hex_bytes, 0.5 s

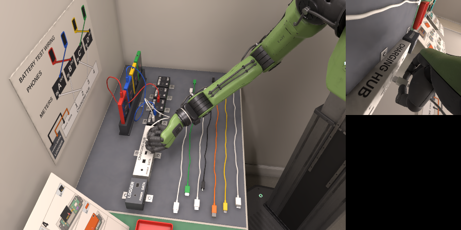R -95 762 604, -94 33 11, -9 9 -99, 5, tips 18 33 107, 18 59 108, 6 45 62, -10 43 56. Base. Camera 824, 0 73 69, 100 0 0

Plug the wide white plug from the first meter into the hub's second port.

81680C8198458387D7FFF800800800800800800800800800800800800800800800
